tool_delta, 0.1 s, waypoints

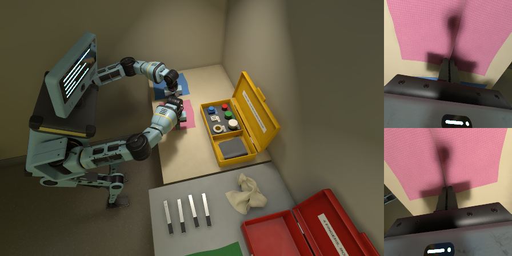R -114 980 750, -1 100 0, 99 1 12, 2. L -145 980 970, 0 100 -1, -99 0 -15, 2. Base. Camera 1793, -2 80 60, 100 3 0

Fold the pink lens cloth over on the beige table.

R500498494501500499498 L500500494499500500498 B500500500
